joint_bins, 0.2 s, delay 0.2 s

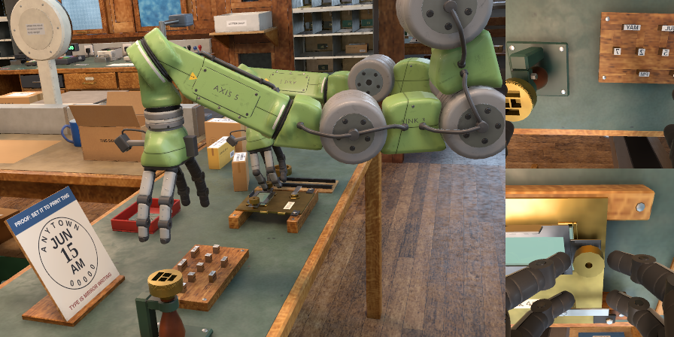R joints 4 -7 85 18 127 137 -148, 484 -234 65, -22 -1 -98, 2 -100 0, 28, tips 18 -22 147, 18 22 147, -18 22 146, -18 -22 146. L joints 12 -16 93 42 75 -165 153, 483 285 185, 0 0 -100, 0 -100 0, 126, tips 18 74 147, 18 -74 147, -18 -74 147, -18 74 147. Torso joints 805. Base. Camera 55 1064 535, 33 -89 -30, -94 -33 -7

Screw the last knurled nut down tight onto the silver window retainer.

128 128 128 128 128 128 127 57 128 128 128 128 128 128 128 128 128 128 128 128 128 128 128 128 128 128 128 255 128 128 128 128 128 128 128 128 128 128 128 128 128 128 128 128
